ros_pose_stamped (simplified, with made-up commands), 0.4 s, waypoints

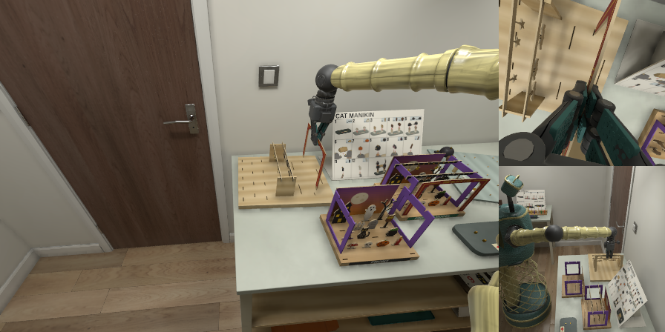R 838 -396 220, 0 0 -100, -12 -99 0, 1. Base. Camera 136 -15 672, 78 -13 -61, -16 -99 0
pose: {position: {x: 0.8378, y: -0.3963, z: 0.2197}, orientation: {x: -0.998, y: 0.060, z: 0.001, w: 0.001}}
gripper: {position: 0.0015}
base: {forward: 0.0000, left: 0.0000, turn_left: 0.000}

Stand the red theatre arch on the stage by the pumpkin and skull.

pose: {position: {x: 0.8018, y: -0.4033, z: 0.3322}, orientation: {x: -1.000, y: 0.017, z: 0.003, w: 0.001}}
gripper: {position: 0.0000}
